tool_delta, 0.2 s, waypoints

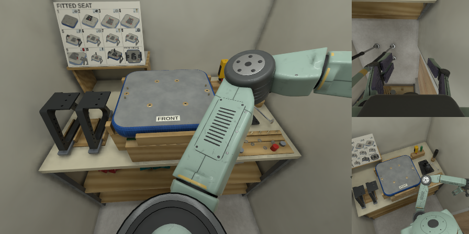R 467 334 109, 0 100 0, 100 0 7, 84. Base. Head -4 47. Camera 1328, 0 73 68, 100 0 0

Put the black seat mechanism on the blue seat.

R556492514500500500496 B500500500
